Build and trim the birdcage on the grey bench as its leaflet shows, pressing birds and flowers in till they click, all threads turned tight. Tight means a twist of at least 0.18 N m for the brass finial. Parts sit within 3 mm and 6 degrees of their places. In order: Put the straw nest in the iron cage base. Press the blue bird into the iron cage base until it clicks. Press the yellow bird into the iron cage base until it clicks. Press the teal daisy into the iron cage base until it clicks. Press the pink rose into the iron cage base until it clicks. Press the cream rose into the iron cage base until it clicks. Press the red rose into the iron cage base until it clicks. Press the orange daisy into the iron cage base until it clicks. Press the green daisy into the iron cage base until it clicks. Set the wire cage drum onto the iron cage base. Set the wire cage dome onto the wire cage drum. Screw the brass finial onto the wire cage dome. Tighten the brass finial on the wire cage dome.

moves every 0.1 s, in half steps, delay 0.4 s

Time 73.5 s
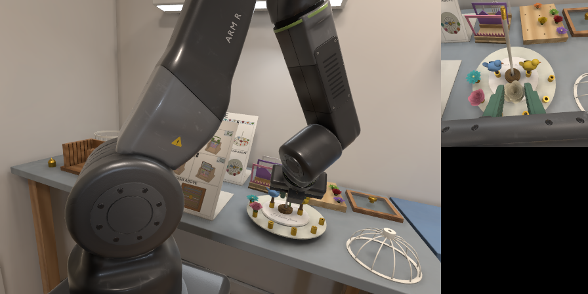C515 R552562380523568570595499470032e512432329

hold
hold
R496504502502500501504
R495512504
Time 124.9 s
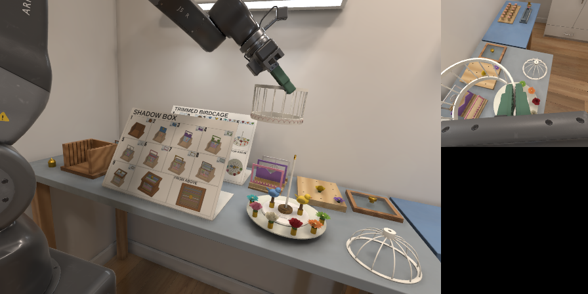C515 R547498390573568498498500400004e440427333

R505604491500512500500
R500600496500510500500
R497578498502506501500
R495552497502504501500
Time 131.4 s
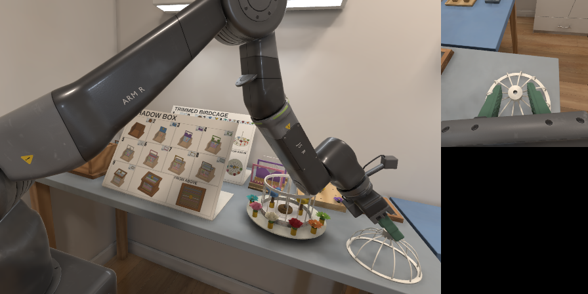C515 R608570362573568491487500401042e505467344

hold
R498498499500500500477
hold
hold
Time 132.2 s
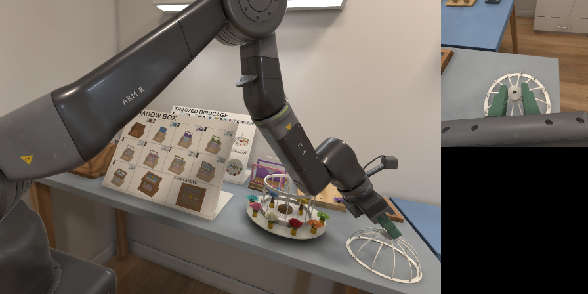C515 R608570362573568491487500401022e505467344

R492458502
R480430509
R466414517
R458406523
R456408527
R456408527
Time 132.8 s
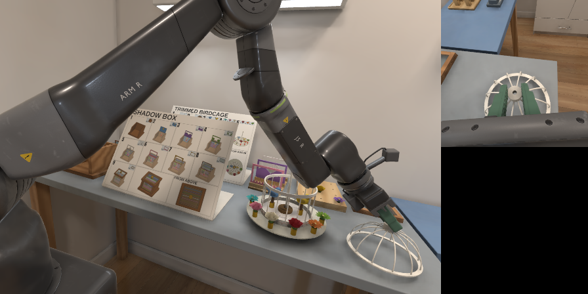C515 R607565362573568491487500401022e502465344

R454408526
R450410528
R448412532
R443418536
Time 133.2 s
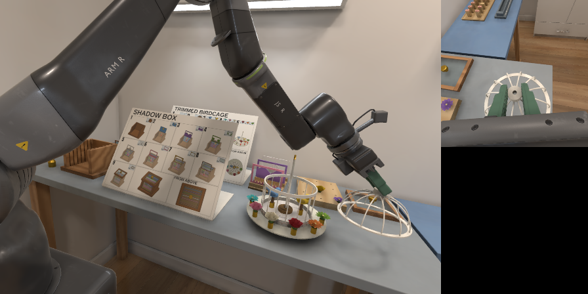C515 R599545368573568491488500401022e490453345

R437426539
R426444544
R419464549
R417494552
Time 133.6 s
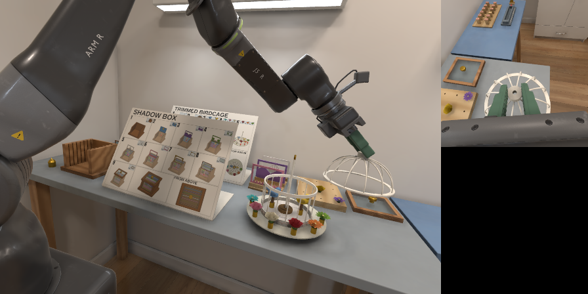C515 R589528374573568491488500401022e475443345

R418522550
R431548544
R444564534
R466562521
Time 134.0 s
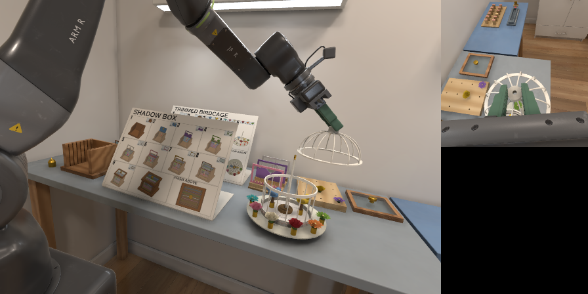C515 R572515386573568491487500401022e462436345

R484546507
R496524500
hold
hold
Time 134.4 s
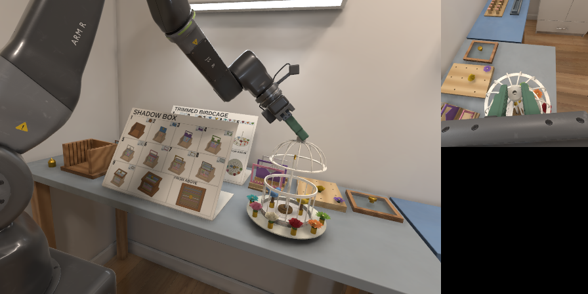C515 R559525394573568490487500401022e458436350

hold
R497506498
R497516498
R498520499501500498500
R498520499
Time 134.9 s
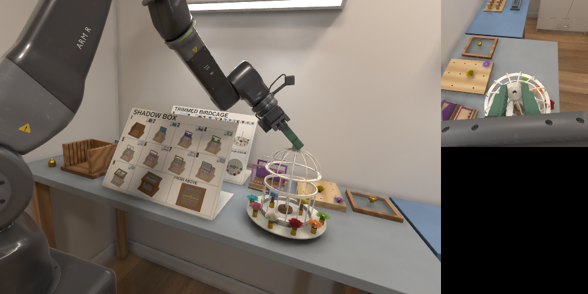C515 R557531395573568491487500401022e460438352

R497522498
R497524498
R498520499
R498516499
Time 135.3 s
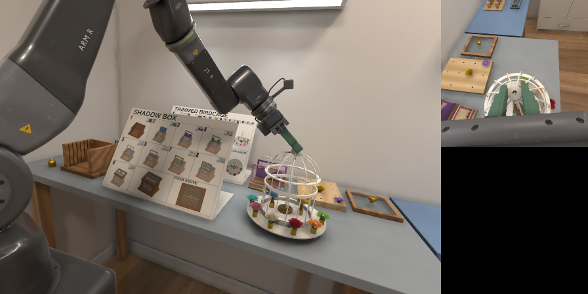C515 R557534395573568491487500401022e461439353

R497508498
hold
hold
hold
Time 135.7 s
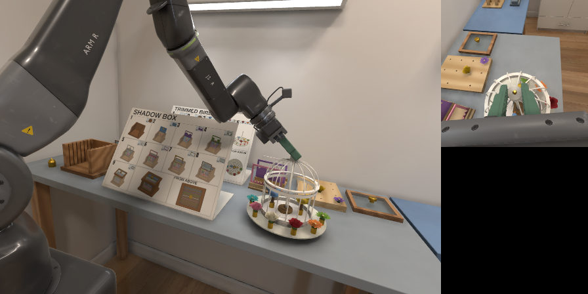C515 R557540395573567491487500401022e464441355

R498500499502500501514
hold
hold
R498500499500502500500
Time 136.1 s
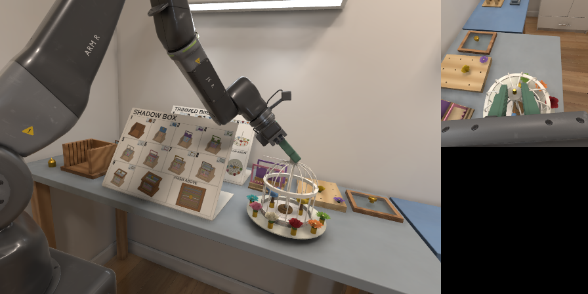C515 R557541395573567491487500401022e464441355

hold
hold
hold
hold
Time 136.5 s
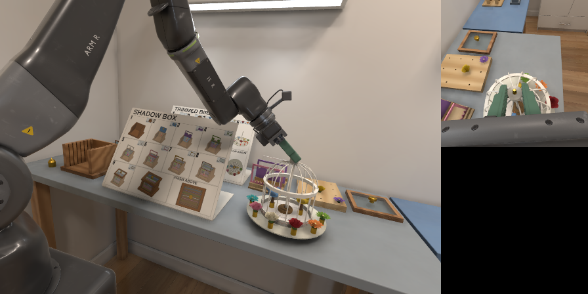C515 R557541395573568491488500401023e464441355

R481482500
R463466503
R438450506501498503500
R419442509499496506500
R406444513498494508500
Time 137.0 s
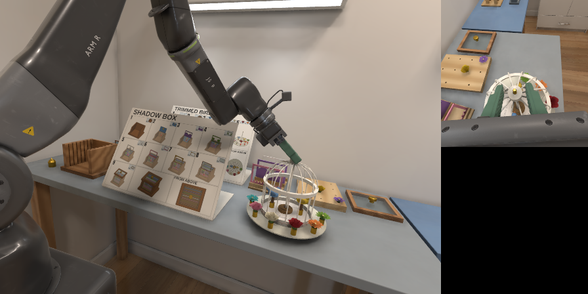C515 R557541395573568490487500401036e464441355

R398454517499494509500
R394466520498496511500
R391478520497496512508
R389492524497494512500
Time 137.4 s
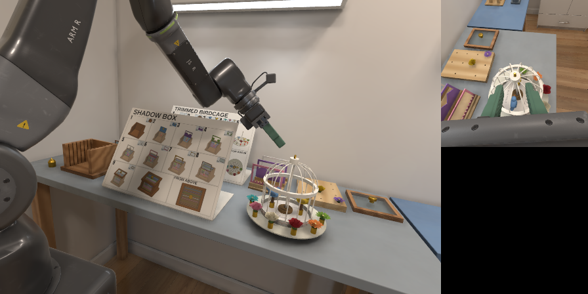C515 R545531397572569492488500401036e453435350

R388502526500494512500
R390512527500494512500
R392518528497494512500
R392520528497494512500
